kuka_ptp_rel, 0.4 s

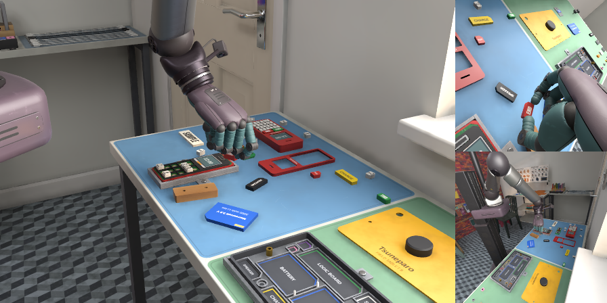R joints 53 64 50 115 79 -75 -27, 431 -186 59, 1 0 -100, -7 -100 0, 10, tips 18 30 106, 18 64 108, 6 44 63, -10 43 55, -22 42 51. Torso joints 746. Base. Camera -260 -647 450, 75 51 -41, 56 -83 0

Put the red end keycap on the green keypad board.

PTP_REL {A1 -6.85, A2 6.12, A3 1.20, A4 -6.94, A5 10.68, A6 -5.36, A7 15.56}
GRIP(0.0)
